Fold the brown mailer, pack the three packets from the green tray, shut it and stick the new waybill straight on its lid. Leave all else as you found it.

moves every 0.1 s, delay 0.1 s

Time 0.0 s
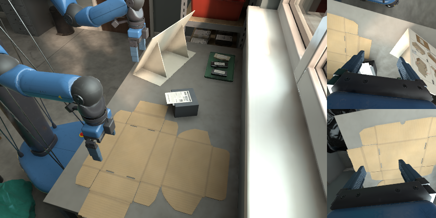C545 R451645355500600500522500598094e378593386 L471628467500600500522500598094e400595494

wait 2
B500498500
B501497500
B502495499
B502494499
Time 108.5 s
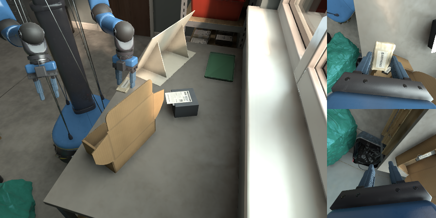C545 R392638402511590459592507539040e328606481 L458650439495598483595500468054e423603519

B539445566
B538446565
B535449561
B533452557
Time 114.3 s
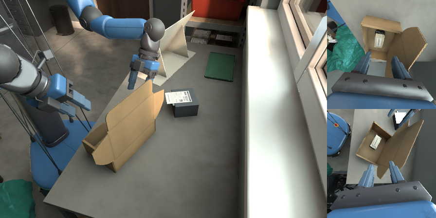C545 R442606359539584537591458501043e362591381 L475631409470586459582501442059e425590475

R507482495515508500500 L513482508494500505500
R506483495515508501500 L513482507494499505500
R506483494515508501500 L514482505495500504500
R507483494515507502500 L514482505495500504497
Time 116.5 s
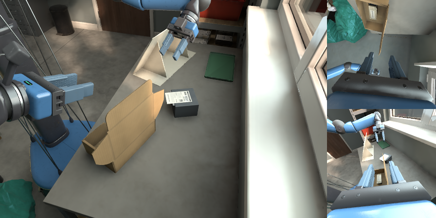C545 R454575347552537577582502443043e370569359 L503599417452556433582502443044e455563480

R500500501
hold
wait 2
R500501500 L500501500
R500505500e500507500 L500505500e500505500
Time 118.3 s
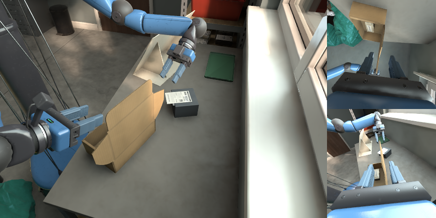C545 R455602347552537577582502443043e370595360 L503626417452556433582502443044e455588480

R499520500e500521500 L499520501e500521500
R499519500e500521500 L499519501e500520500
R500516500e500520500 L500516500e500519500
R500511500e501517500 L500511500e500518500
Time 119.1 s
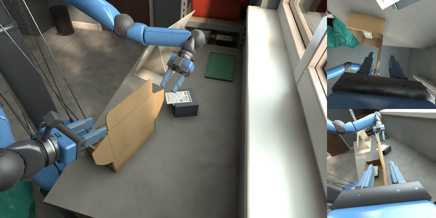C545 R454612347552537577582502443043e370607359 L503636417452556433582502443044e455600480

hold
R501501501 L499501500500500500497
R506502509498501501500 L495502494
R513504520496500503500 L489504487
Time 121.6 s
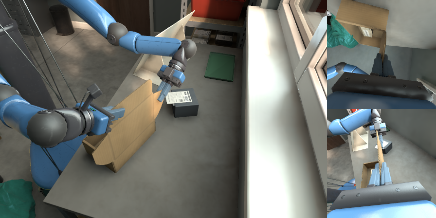C545 R467616367549550571582501443006e377610370 L493640405451556433582502443006e448608475

R495501504489501485500
R495501504489501485500
R495501503489500485500
R496502503489500485500
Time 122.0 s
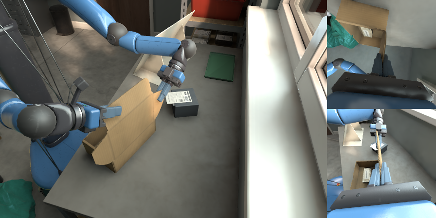C545 R464616368560549563579474444006e371618375 L493640405451556433582502442006e448608475

R496503503489500485500
R496503503489500485500 L500499500
R496503503489500485500
R496504503489500485500
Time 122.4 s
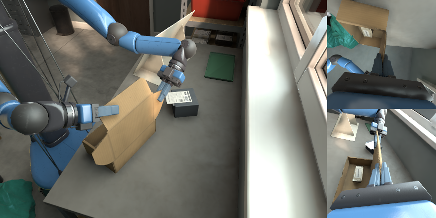C545 R463617369571543556570449451006e364625380 L493640405452556433582502442006e448608475

R496504503489500485500
R496504502490500485500
R497505502490500485500
R497505502490500485500
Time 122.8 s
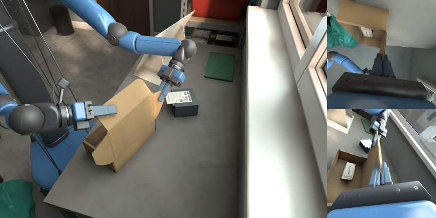C545 R461619370580534550556427461006e357631385 L493640405452556433582502442006e448608475

R497506502490500485500
R497506502490500485500
R498506502490500485500
R498506501490500485500
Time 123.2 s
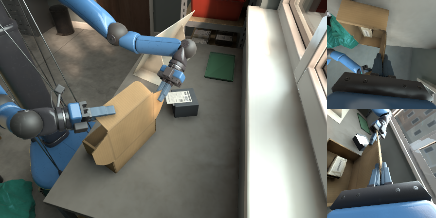C545 R460621371586523545537411474006e351636390 L493640405452556433582502442006e448608475

R498506501490500485500
R499506501490500486500
R499506501490500486500
R499507501490501485500
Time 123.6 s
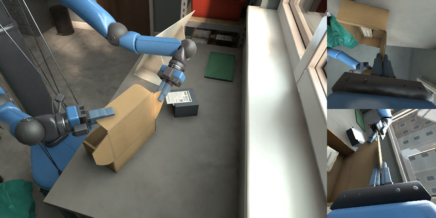C545 R459624372590508543513401491006e345639394 L493640405452556433582502442006e448608475

R499507500490501485500
R500506500490500486500
R500506500490500486500
R501507499490500486500
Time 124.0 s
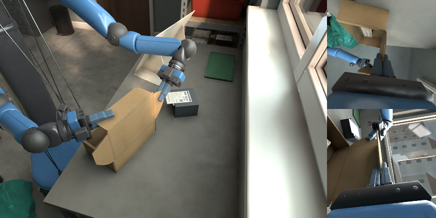C545 R459626372591495542493400505006e343640395 L493640405452556433582502443006e448608475

R501506499490500486500
R501506499490500486500
R501506499490500485500
R502506499490500485500
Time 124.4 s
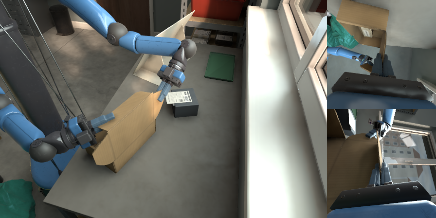C545 R460629371587480544467408522006e345639394 L493640405451556433582502442006e448608475

R502506499490500486500
R503506499490500486500
R503506499490500486500
R503505498491500487510
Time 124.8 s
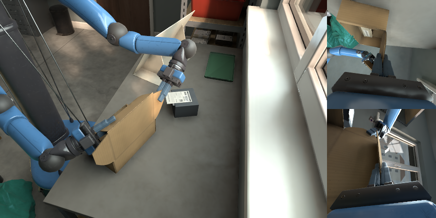C545 R460631371582469548450420534006e349637391 L493640405451556433582502443006e448608475

R502503499495500492500
hold
hold
hold
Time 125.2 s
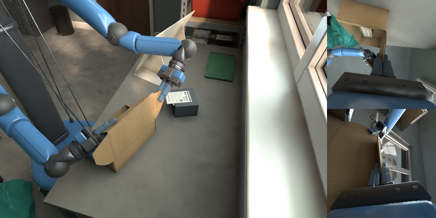C545 R461632370579465550443428540017e353635388 L493640405451556433582502443006e448608475

hold
R498500499500500501505
R491499491503500504500
R484498481506500508505
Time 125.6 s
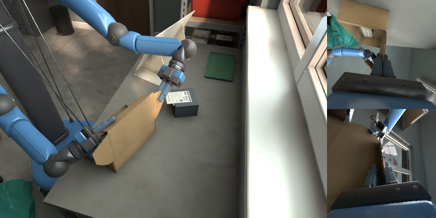C545 R460632370580466550444427539022e352635388 L493640405451556433582502443006e448608475

R481497476507499509500
R480496476507499509505
R481496477507500510500 L500500500
R482497478505500509500
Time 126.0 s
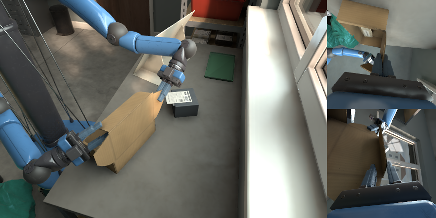C545 R451630358585473546457415529032e345637388 L493640405451556433582502442006e448607475

R484498483497497504500
R487499488488494500500
R490500490484493498500
R490500491484493497504
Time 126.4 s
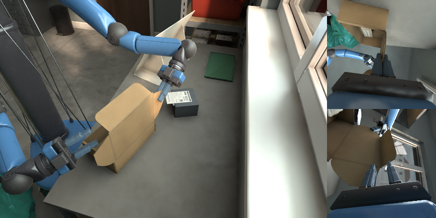C545 R445630352582482555457418538032e346635381 L493640405451555433582502442006e448607475

R490500492484492497500
R489500491484492498505
R489500491484493498500
R490501491484493498500
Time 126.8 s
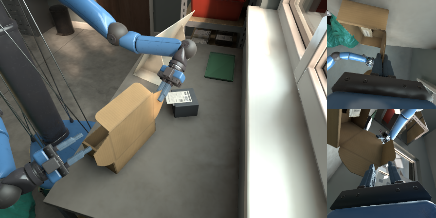C545 R440631348574495567449431551037e349630373 L493640405451555433582502443006e448607475

R491501491484493498500
R492501491484493497500
R493501490484493498503
R494500489484493498500
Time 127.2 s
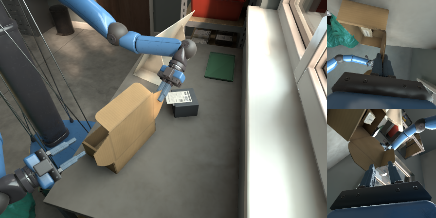C545 R437631344567507573441445559040e352626368 L493640405451555433582502443006e448607475

R496500488485492498500
R498501486485492498500
R500501486484493498500
R503501488484493498503
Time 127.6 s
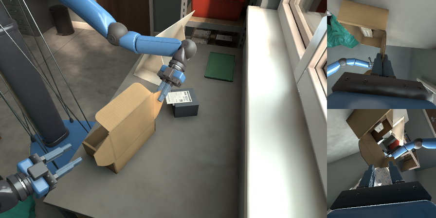C545 R436632337558525577432464564040e357616358 L493640405451555433582502443006e448607475

R505502490484493498500
R506503492484493497500
R508505495484493497500
R511507497484493498500
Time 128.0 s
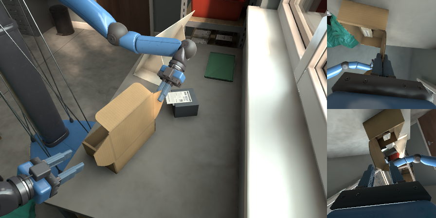C545 R439633334551542575423483562043e362609355 L493640405451555433582502443006e448607475

R513508502484493498500
R515508507485494498500
R519510518491497499500
R522510527497499500497
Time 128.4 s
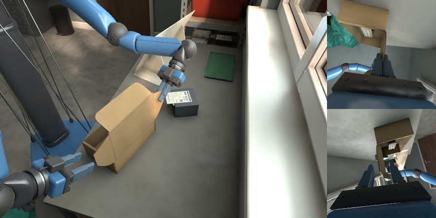C545 R446638337546555569418497557043e367608358 L493640405451555433582502443006e448607475

R519508526
R514505520
R507503511
hold
